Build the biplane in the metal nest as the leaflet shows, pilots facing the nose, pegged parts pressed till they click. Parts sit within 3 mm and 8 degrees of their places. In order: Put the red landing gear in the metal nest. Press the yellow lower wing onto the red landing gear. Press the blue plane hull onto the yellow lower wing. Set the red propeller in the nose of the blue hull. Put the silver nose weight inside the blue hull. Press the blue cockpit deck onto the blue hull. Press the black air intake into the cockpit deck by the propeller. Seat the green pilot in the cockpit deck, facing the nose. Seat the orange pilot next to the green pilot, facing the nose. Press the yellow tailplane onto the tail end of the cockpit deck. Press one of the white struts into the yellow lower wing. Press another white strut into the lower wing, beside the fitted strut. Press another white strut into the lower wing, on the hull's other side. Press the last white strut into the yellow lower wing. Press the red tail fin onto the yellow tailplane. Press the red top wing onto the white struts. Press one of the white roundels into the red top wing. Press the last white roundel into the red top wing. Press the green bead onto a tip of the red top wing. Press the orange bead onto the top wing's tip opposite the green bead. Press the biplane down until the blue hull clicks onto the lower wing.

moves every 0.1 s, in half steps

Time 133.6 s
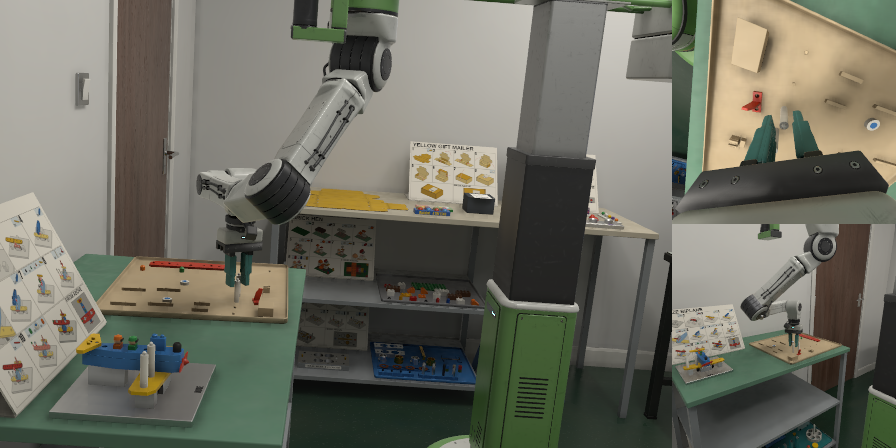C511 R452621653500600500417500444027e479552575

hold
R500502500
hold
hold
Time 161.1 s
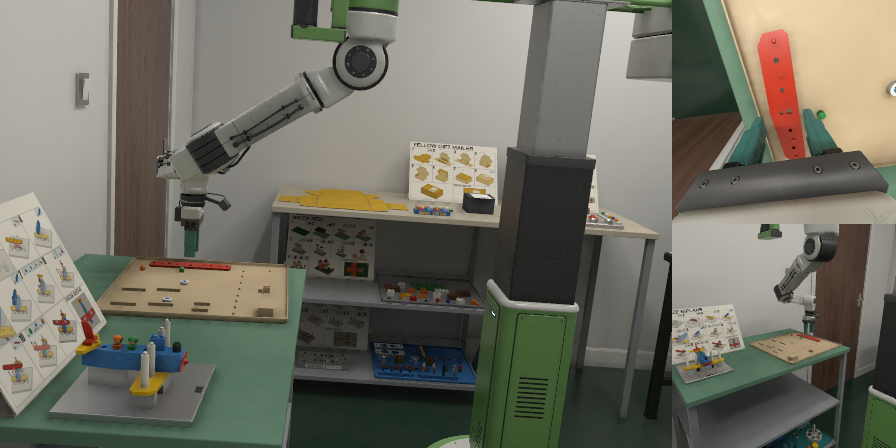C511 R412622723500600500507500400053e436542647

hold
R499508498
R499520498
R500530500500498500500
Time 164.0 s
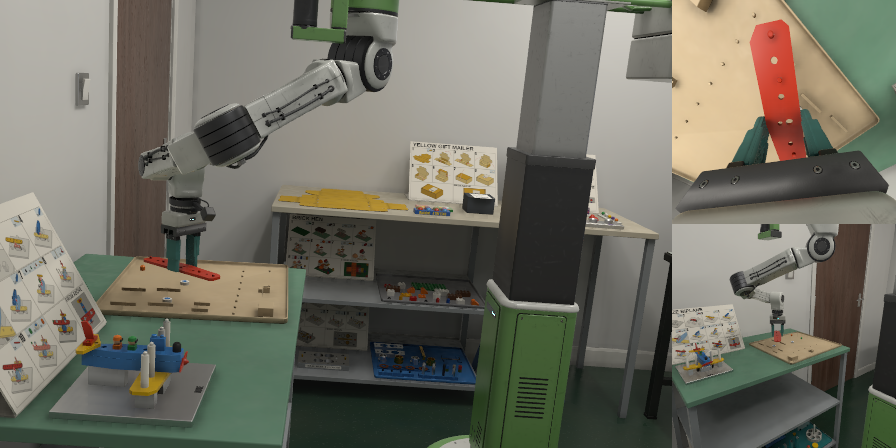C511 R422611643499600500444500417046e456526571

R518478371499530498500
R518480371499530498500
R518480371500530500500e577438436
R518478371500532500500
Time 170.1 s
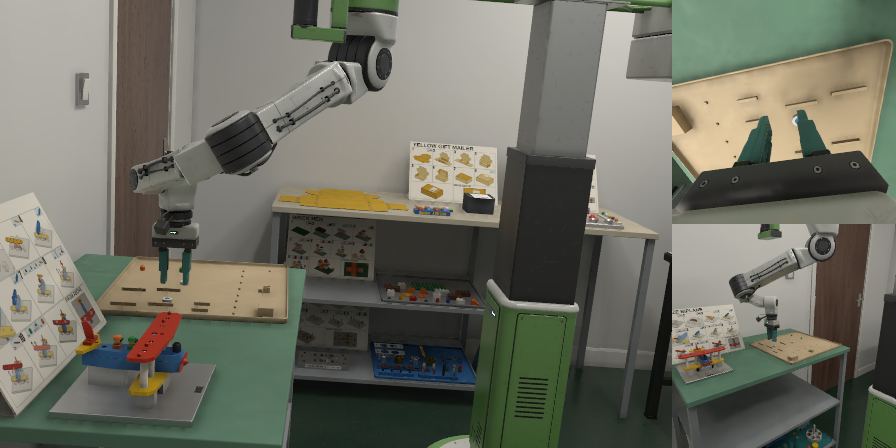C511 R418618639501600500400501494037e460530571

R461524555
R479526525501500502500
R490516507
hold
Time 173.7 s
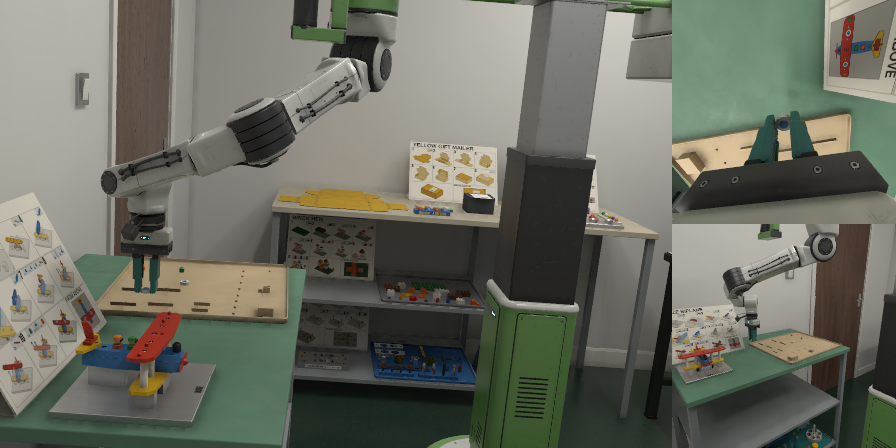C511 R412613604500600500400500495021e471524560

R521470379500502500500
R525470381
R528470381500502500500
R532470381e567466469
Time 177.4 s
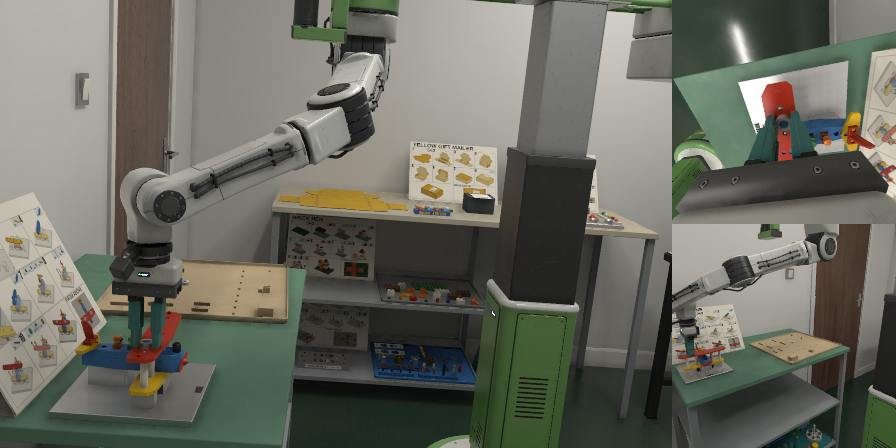C511 R436606513500600498400500499021e505515547

R499502506500500500513
R499500506
hold
R501500502
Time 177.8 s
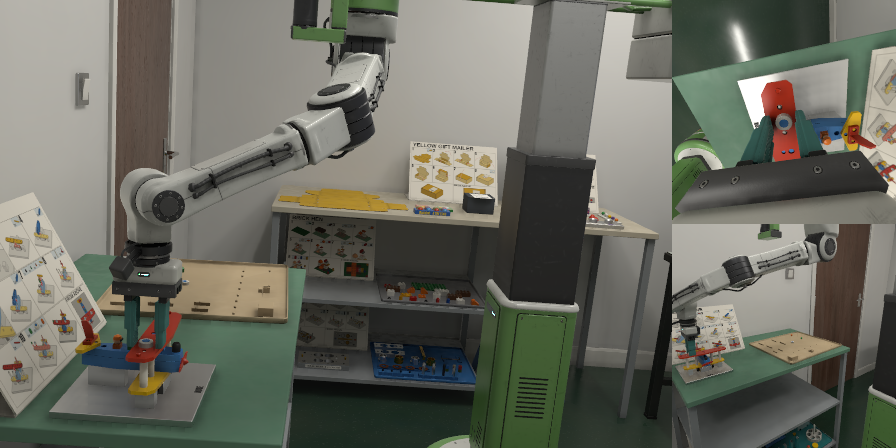C511 R436606514501600498400501499034e505515547

hold
hold
R500496500
R500486500
R499470506
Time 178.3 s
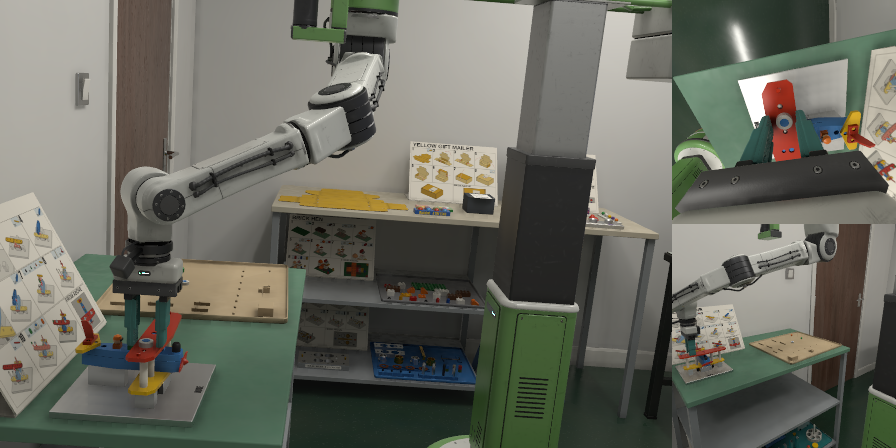C511 R436605514500600499400500499034e505514547

R497456530e516466491
R493450559503500500503e519456489
R490466591e520470493
R487490615500498500500e510488497
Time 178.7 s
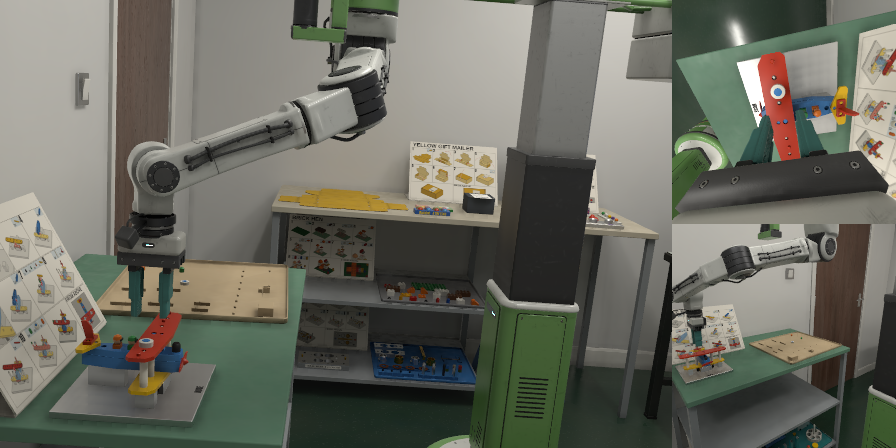C511 R435596525500600499400500499034e509507545

R484508628500498500500e497498500
R484516628e488504501
R485518627e475510503
R484518628e466512505
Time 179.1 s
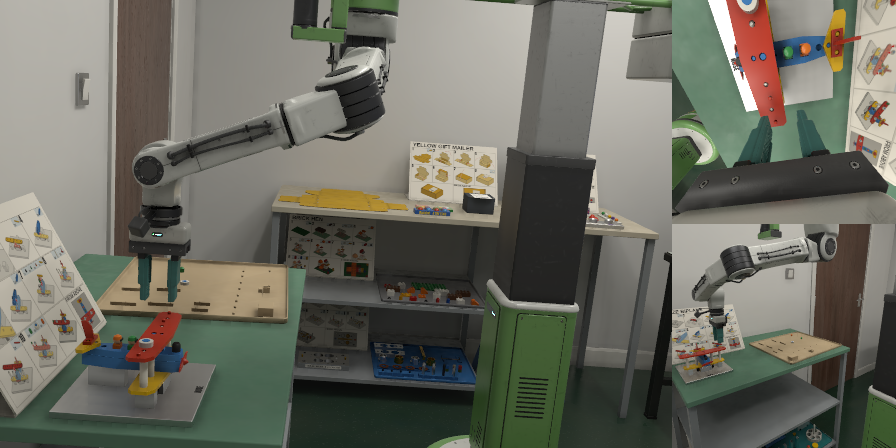C511 R432599552500600499400500498037e507507545

R487520628502498499500e460516507
R487520628e451522511
R485518627e446526514
R484518625e440530519
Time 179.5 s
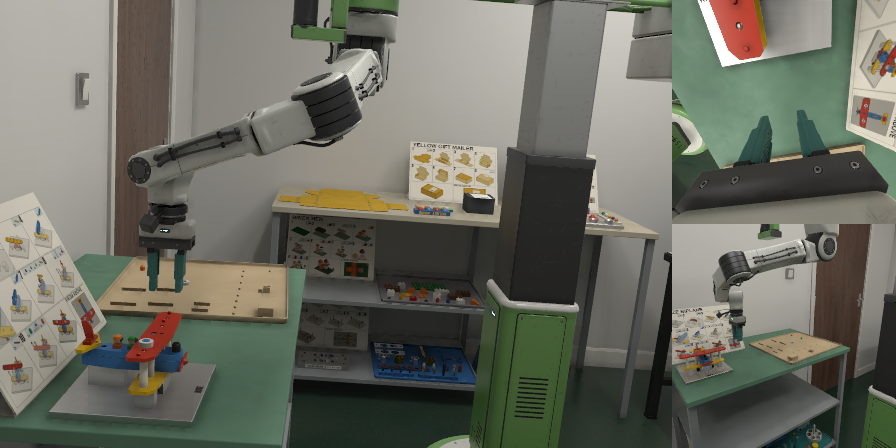C511 R429603579500600499400500497037e497512547

R484518628501498502500e433532524
R484518628
R485518627
R485518627
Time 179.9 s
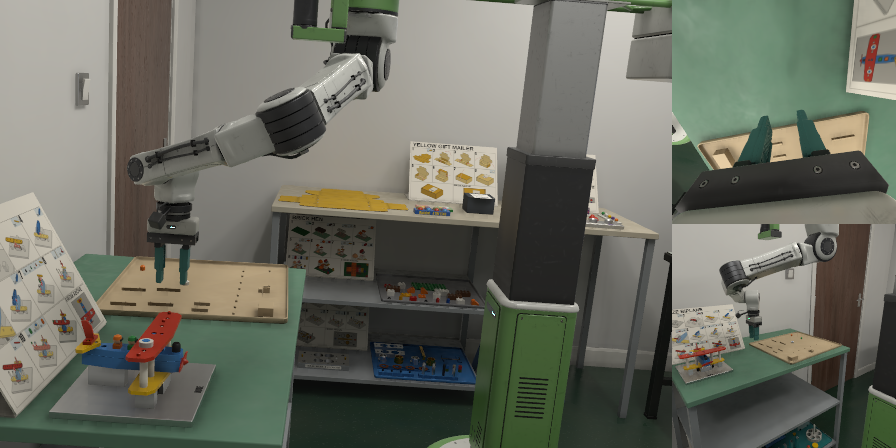C511 R425607606500600500400500496037e482519553

R485518627502498499500
R485518627
R484518625500498500500e419538569
R485518627e419536576
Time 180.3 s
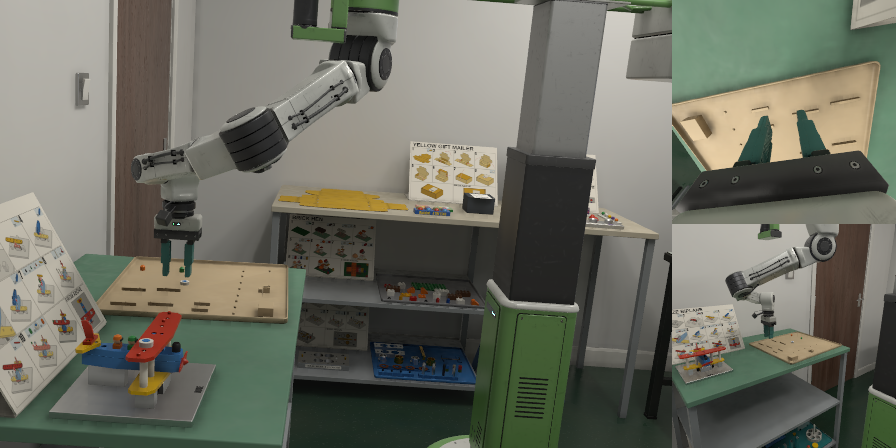C511 R422611632500600500400500495037e465529566

R485518627e425538584
R485518627e432540591
R485518627501498502500e439536596
R484520625e444532600
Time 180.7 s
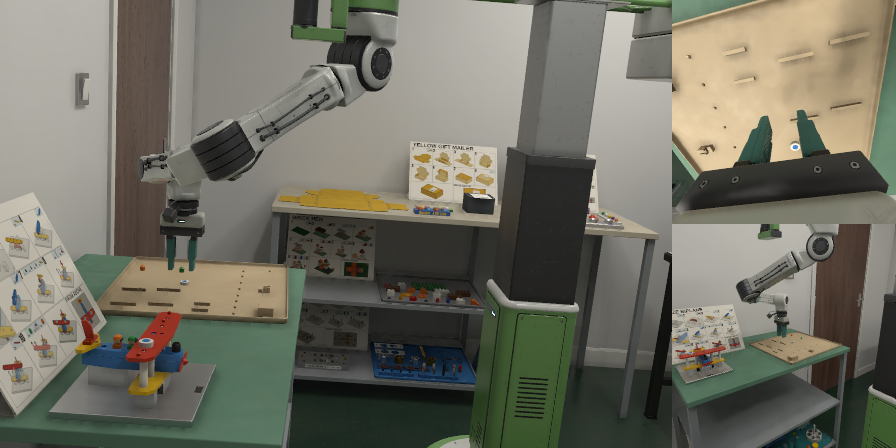C511 R419615659500600500400500494037e450537585

R486522614e454528597
R489526597e466524586
R493526565e480518561
R496522535
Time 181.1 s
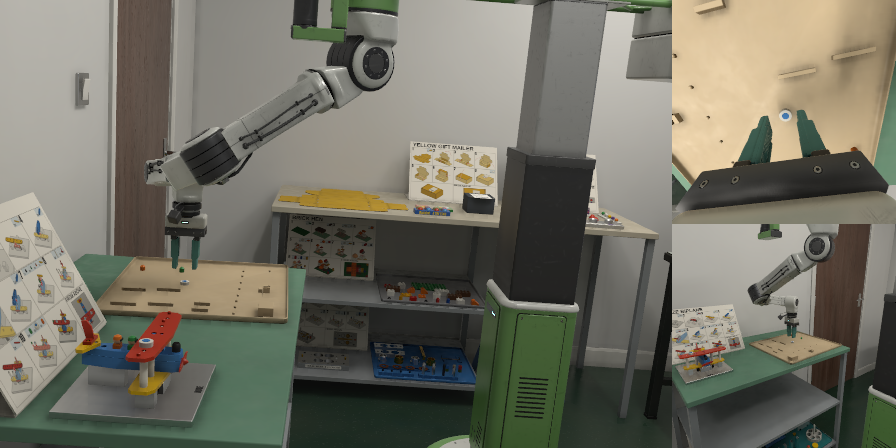C511 R416620679500600500400500494037e442542603

R498512514
hold
hold
hold
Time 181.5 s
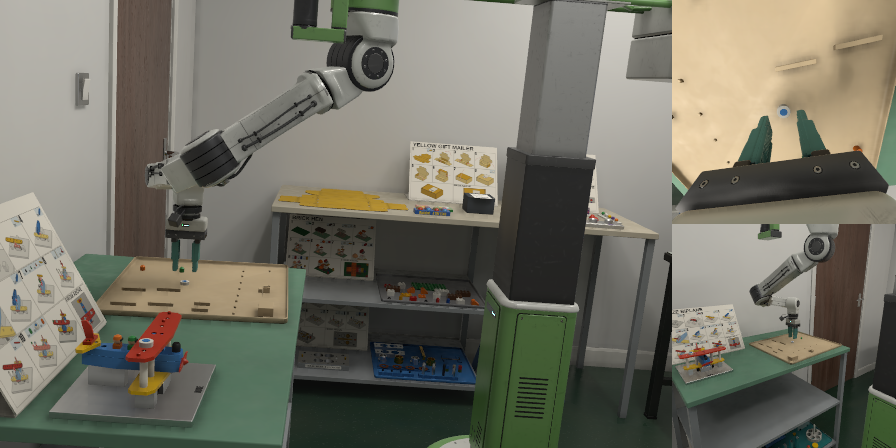C511 R416622681500600500400500494037e442542605

R500498500500498500500
R500500500
R500508500
R500520497
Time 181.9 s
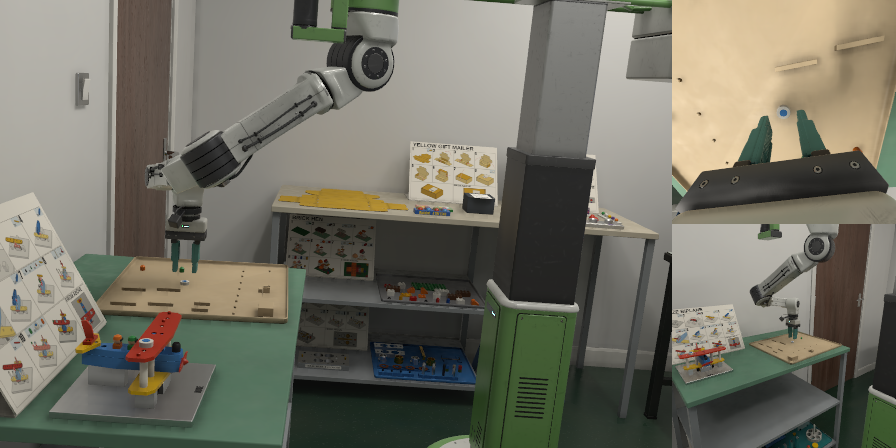C511 R416623681500600500400500493037e443543605

R500530497
R500536497
R501530502
R501520502500500500463
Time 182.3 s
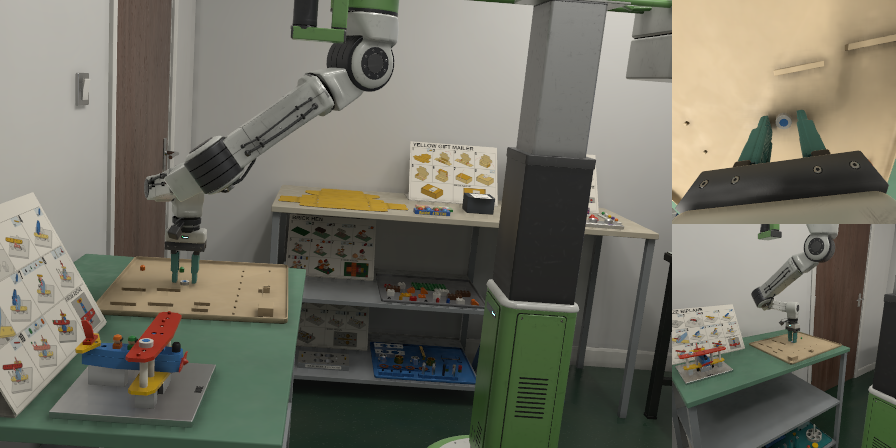C511 R416630681500600500400500493037e444546607

R500508500
hold
hold
hold
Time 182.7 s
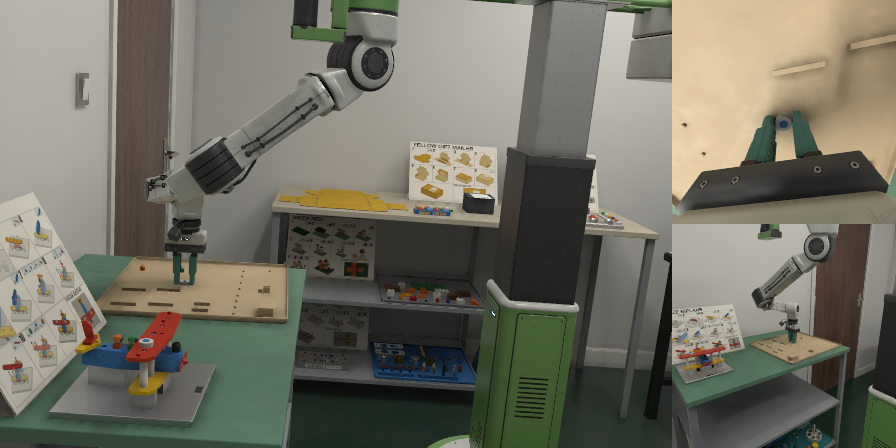C511 R416630681500600500400500493022e444546607

hold
hold
hold
R500498500
R500486500
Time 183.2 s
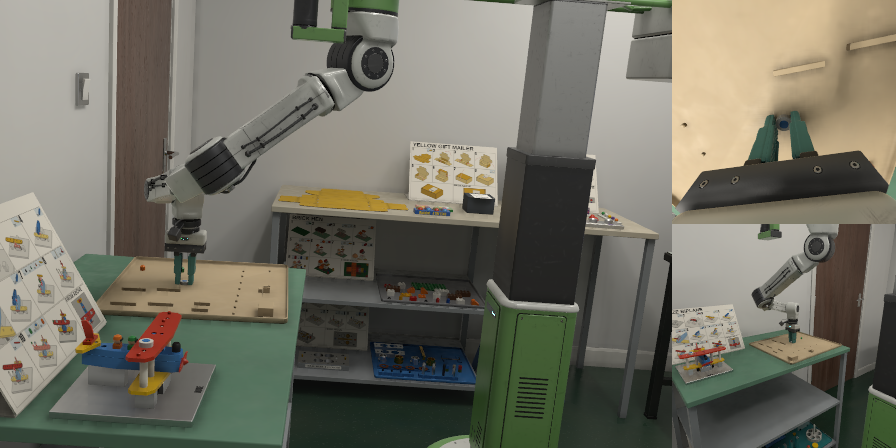C511 R416630681500600500400500493021e444546607

R500470497
R503448480
R507432455e498464447
R513436422
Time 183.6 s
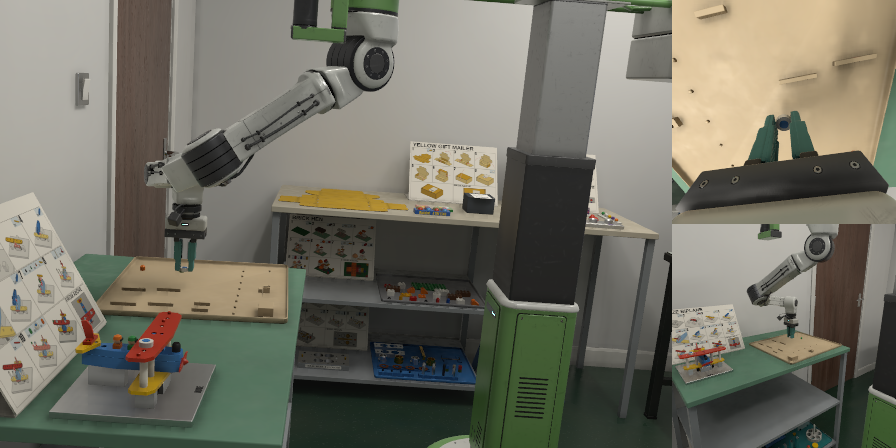C511 R417619675499600500400499493021e444542601

R516452392499502498500
R518468378
R519476373
R521482372499502498500e567460402
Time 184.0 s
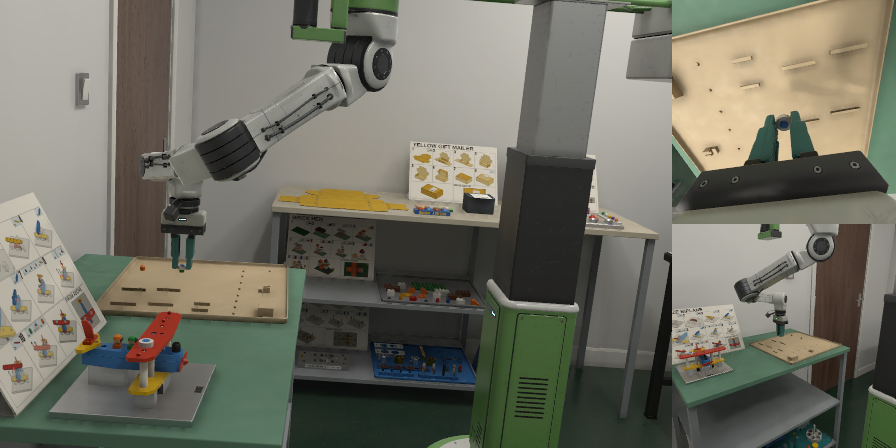C511 R421612649500600500400500494021e454535579

R518482371e572456408
R518482371500502500500e578454416
R519482373
R519482373500502500500
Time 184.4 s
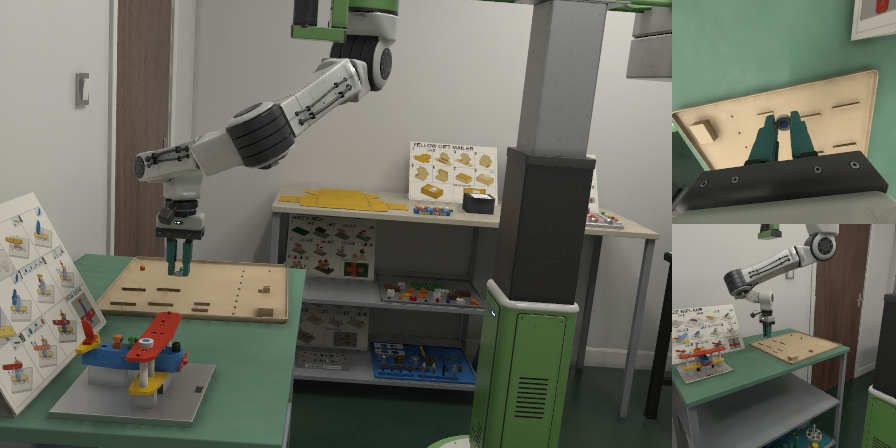C511 R425608622499600500400499495021e471525561

R519482373
R519482373
R519482373499502498500
R519482373
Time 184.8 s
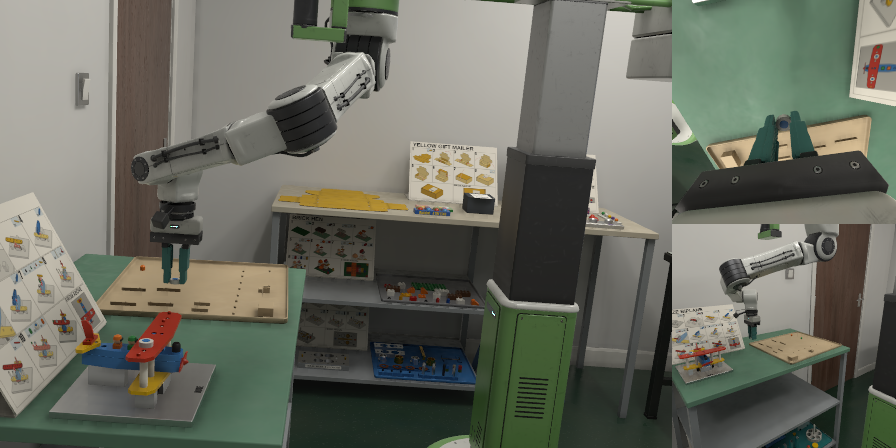C511 R429605595500600500400500497021e489517550

R519482373500502500500e572460473
R519482373e568462478
R519480373e563470484
R517482374498502501500e556476489
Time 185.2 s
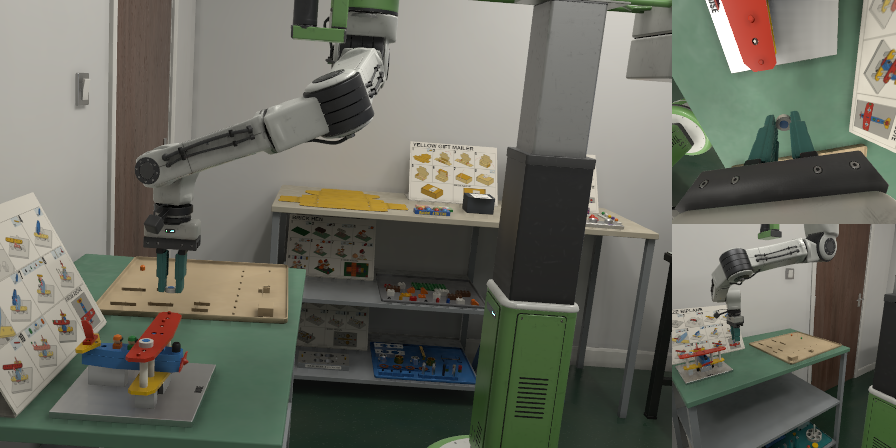C511 R433601568500600500400500498021e503509546

R517484374e544480493
R517490384e536488496
R515496398500502500500e526496498
R510506429
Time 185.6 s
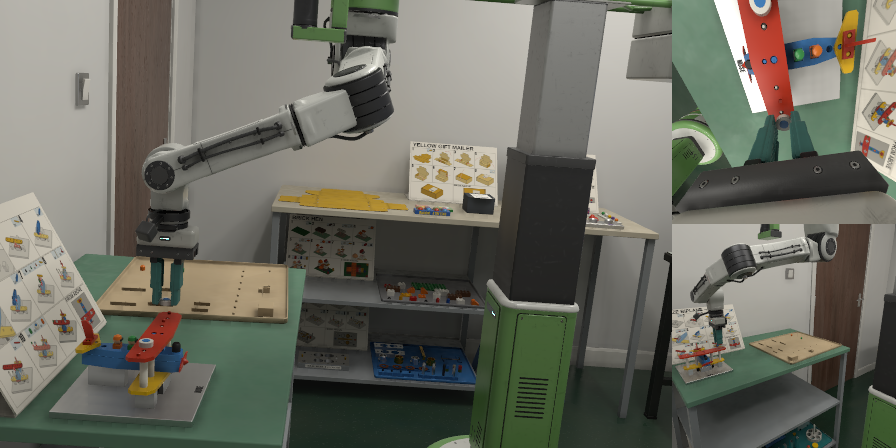C511 R436599545500600500400500499021e511507545

R505512459
R503508483
hold
R500500500
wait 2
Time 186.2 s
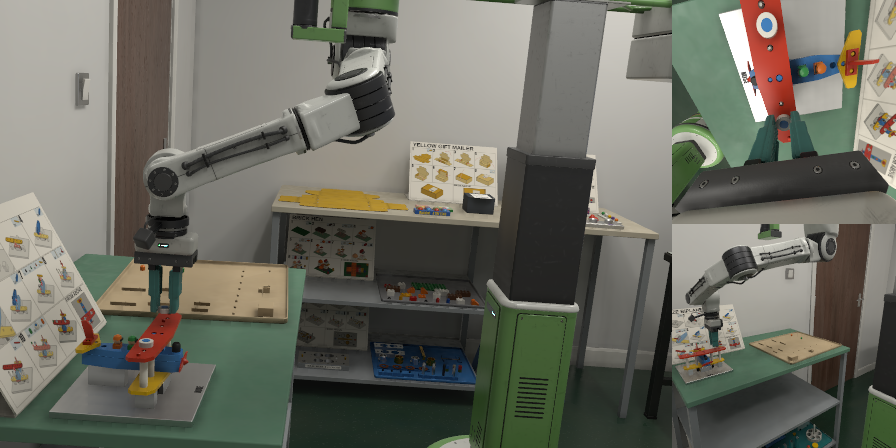C511 R436601541500600500400500499021e512508545

R500508503
R498516504499500498500
R497518502
R498516501499500498500
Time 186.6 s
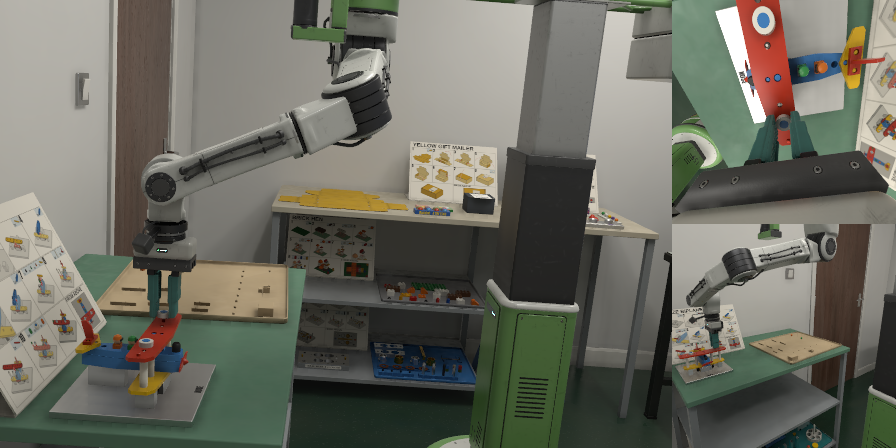C511 R436603542500600500400500499021e510510545

R500514500
R500514500
R501516502
R501514502
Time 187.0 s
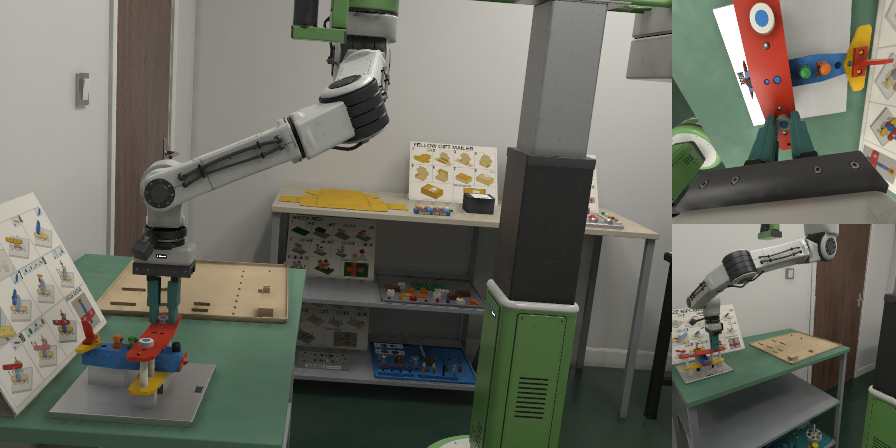C511 R436606542501600499400501499021e510511546

R498516501
hold
hold
R500508500
R500502500500498500513
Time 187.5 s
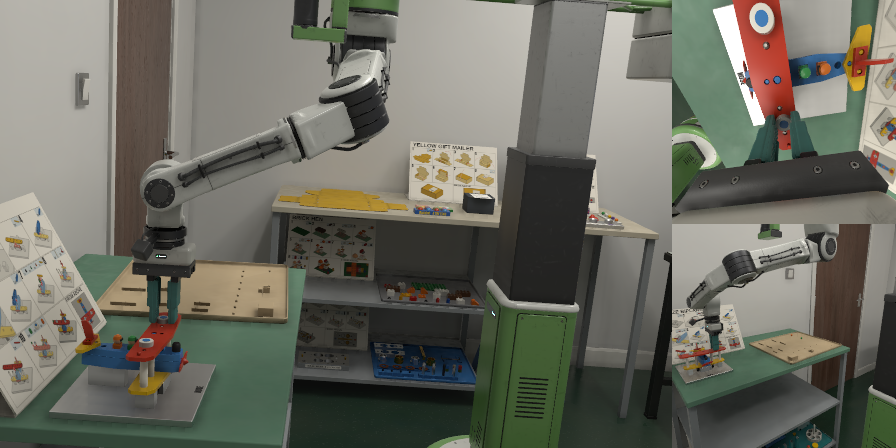C511 R436606542501600499400501499021e510511546

hold
hold
hold
R498500501
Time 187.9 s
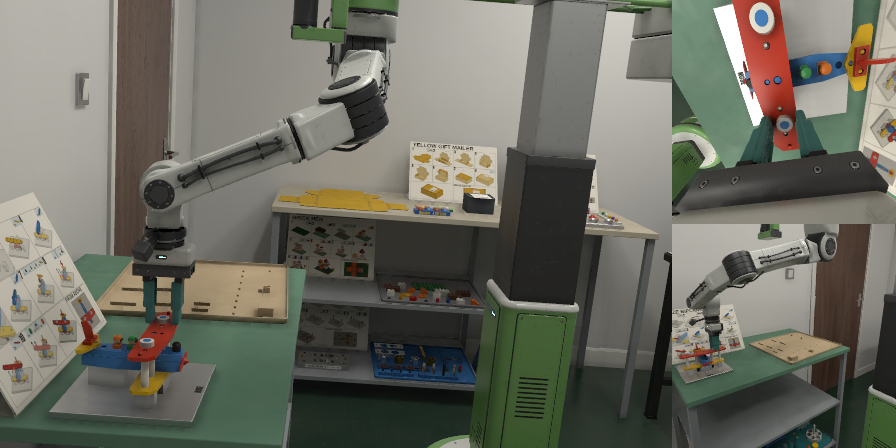C511 R436606542501600499400501498034e510511546

hold
R500496500
R500486500
R501470504e504476495
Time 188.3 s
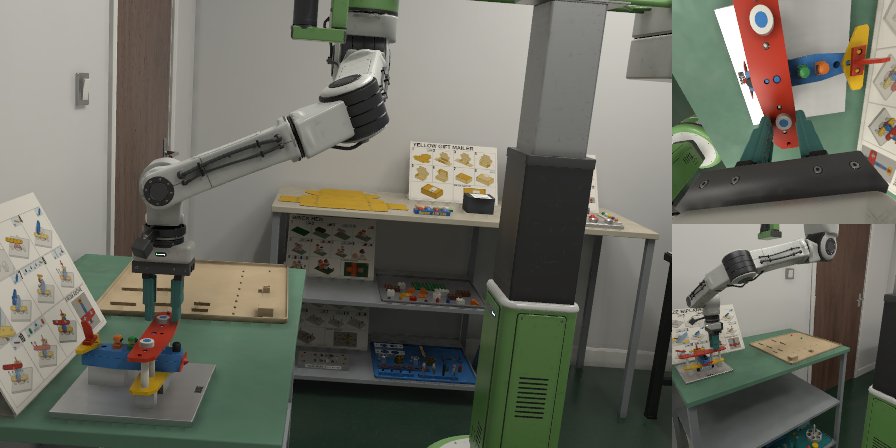C511 R436604542501600500400501498034e510511545

R497456530e503466493
R491450559500500500494e498466494
R484468593e483480497
R482490615500498500500e468496501
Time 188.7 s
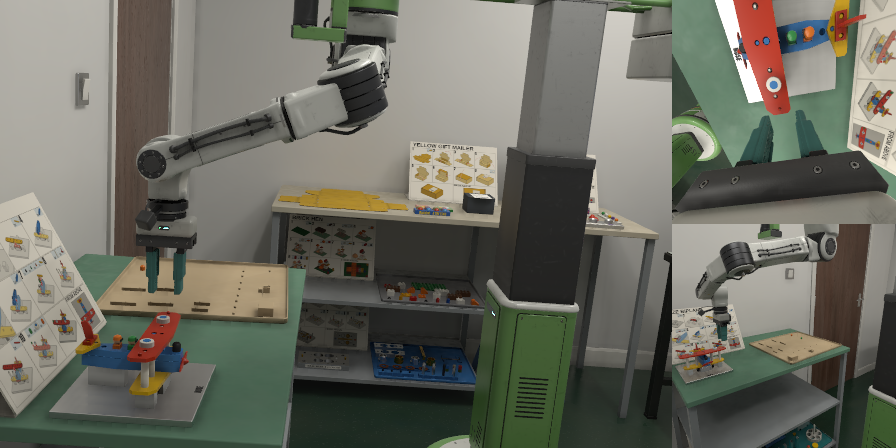C511 R433596556501600499400501498034e509505544

R480508626e456510504
R480514626e445522510
R478518627e436526514
R479520628e430530519
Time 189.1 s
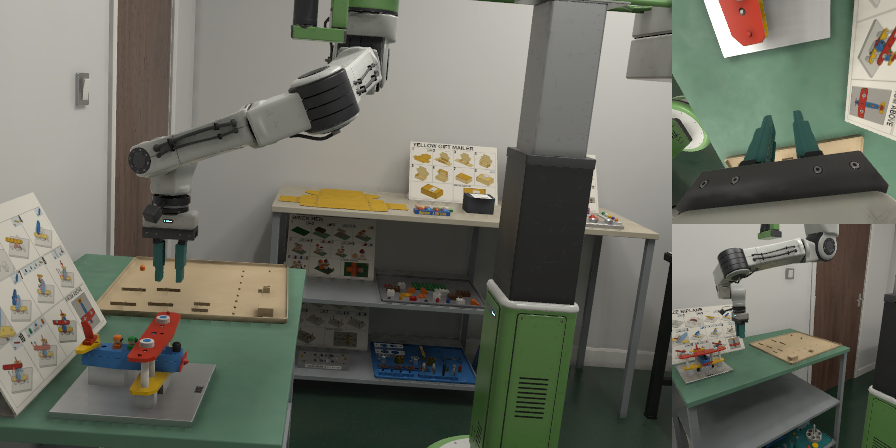C511 R429599583501600499400501497028e497508546

R481518627500498500500e426532524
R480518626e421534530
R480518626e417538538
R480518626e415542547
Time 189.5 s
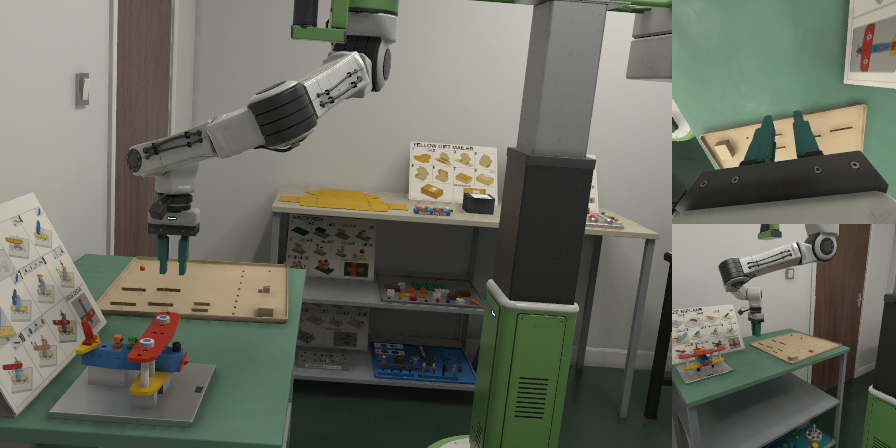C511 R425603610501600499400501496028e480516553

R481518627501498502500e415540554
R478518627
R478518627
R480518626
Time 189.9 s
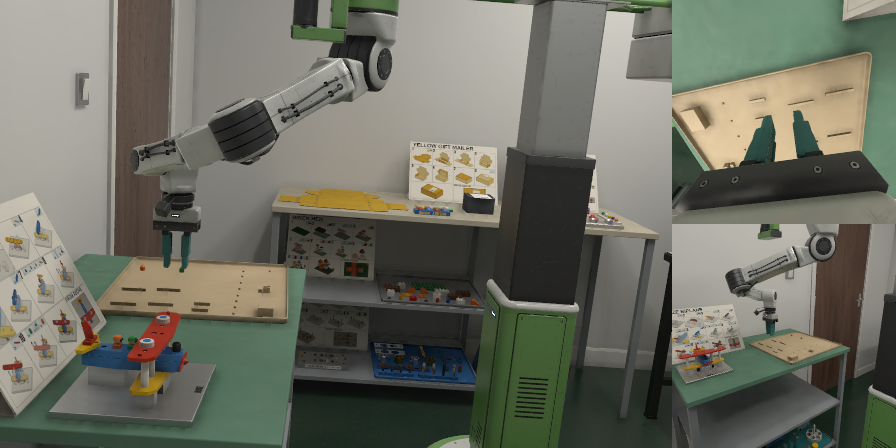C511 R420607636500600499400500495028e462524566

R480518626
R480518626502498499500
R480518626e433530598
R480518626e437524605
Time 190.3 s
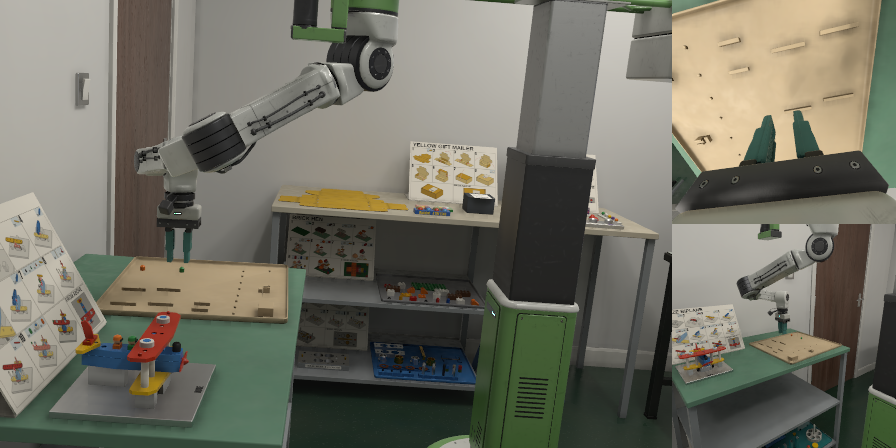C511 R416611663501600500400501494028e447532586

R480518626e445522609
R480518626501498502500e453520613
R480520626
R479520624
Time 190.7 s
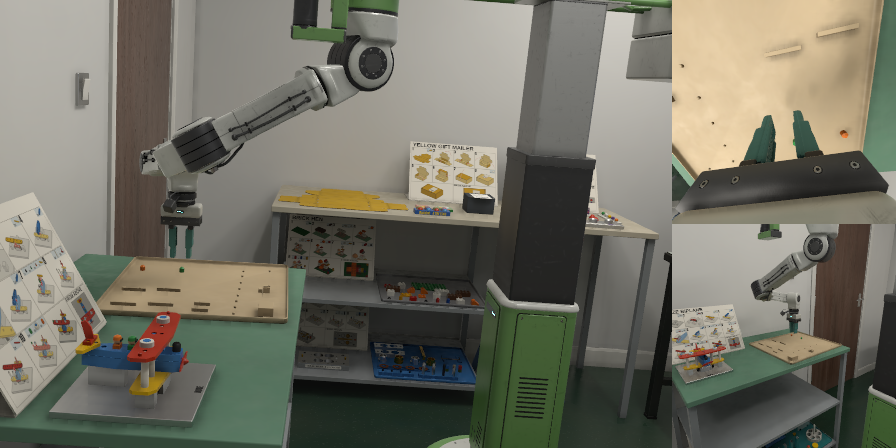C511 R412616690501600500400501494028e437537610

R481522613
R483524596
R488524565
R491522536
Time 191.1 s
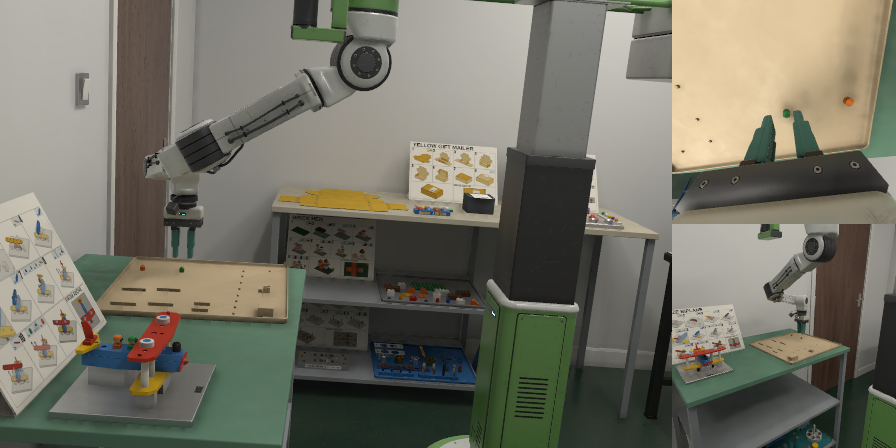C511 R409621707501600500400501493028e434539631

R495512514
R498504504501498502500
Re496494498
hold
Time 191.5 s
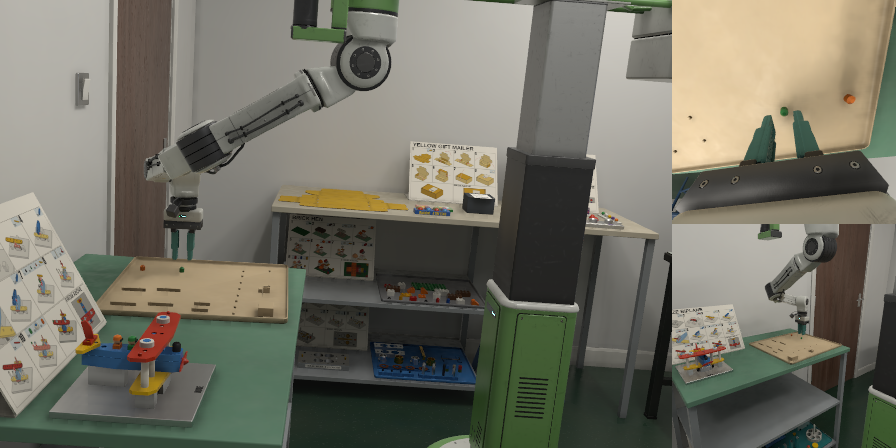C511 R409622708501600500400501493028e434540633

hold
hold
hold
R500498500
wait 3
R500508497
R500520497500502500500
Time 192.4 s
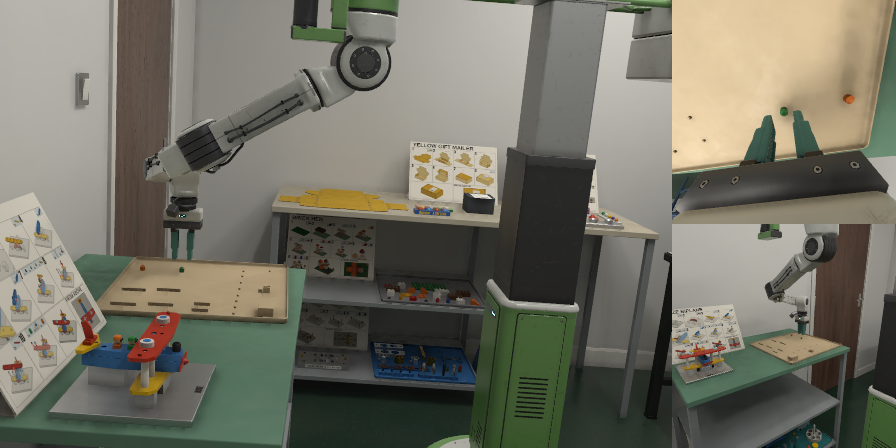C511 R409622708500600500400500493028e434539633

R500532497
R500536500
R502530499
R500518500500500503472
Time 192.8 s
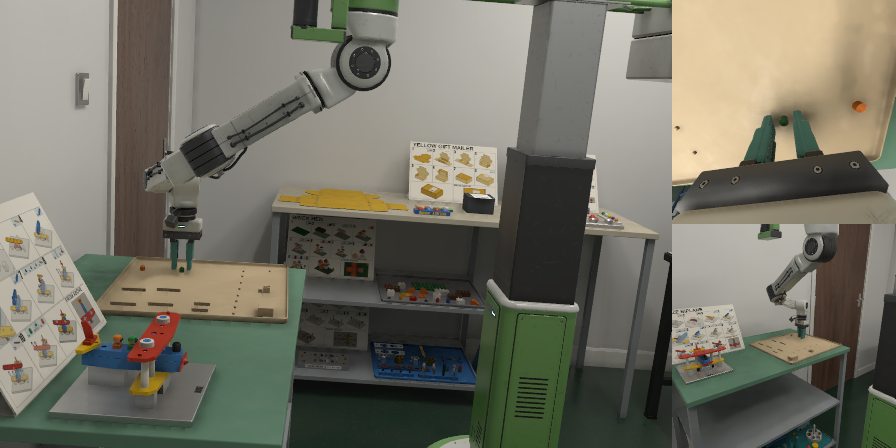C511 R409629708501600500400501493028e436542635

R500508500
R501504502500500500500
hold
hold
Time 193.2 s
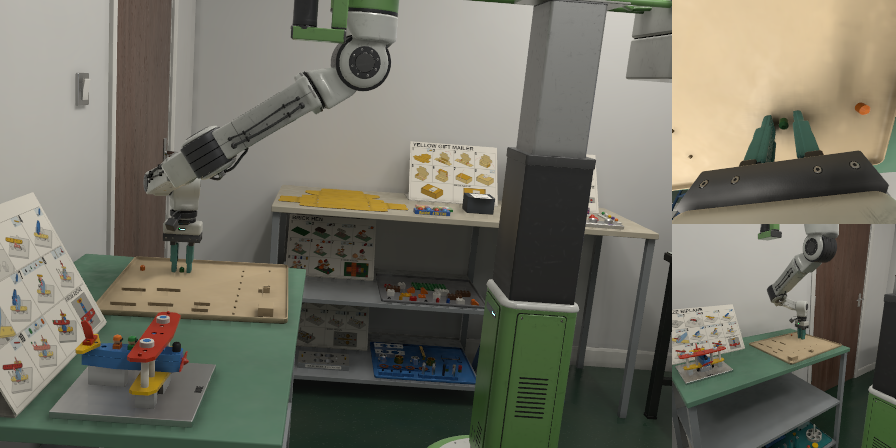C511 R409631708500600500400500493028e436543635

hold
hold
hold
hold
hold
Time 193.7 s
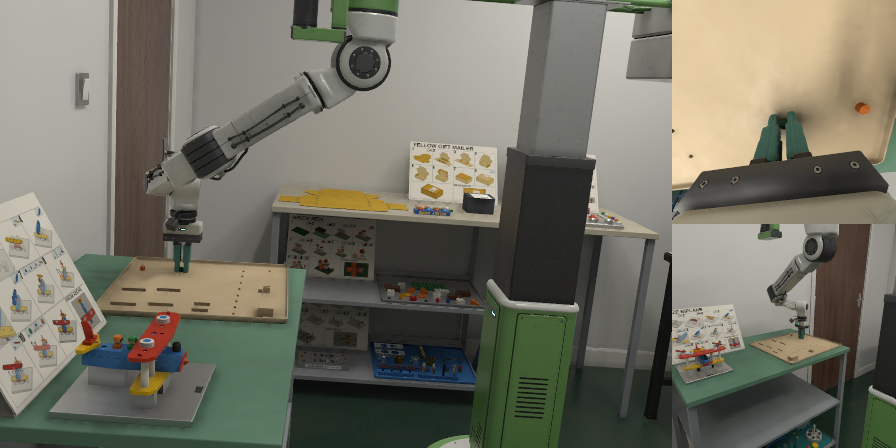C511 R409631708500600500400500493012e436543635

hold
hold
R500496500
R500484500
R501472494
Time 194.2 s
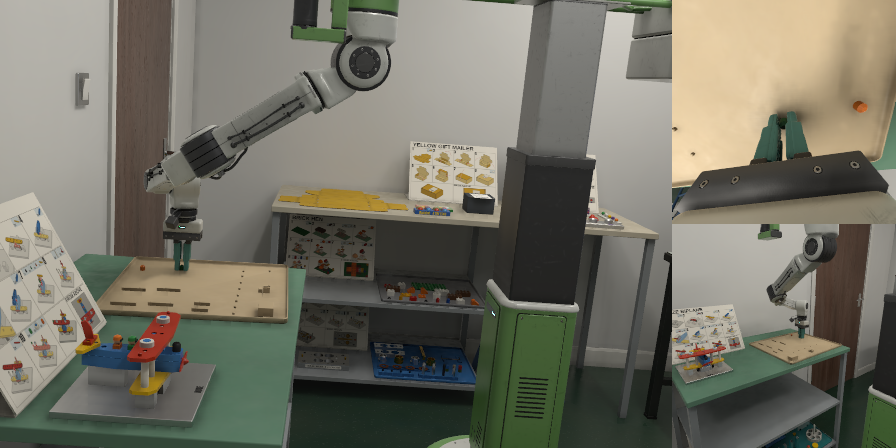C511 R409628708500600500400500493012e436543635

R504462468
R509458437e496482424
R512464405e505482398
R517472384499502498500
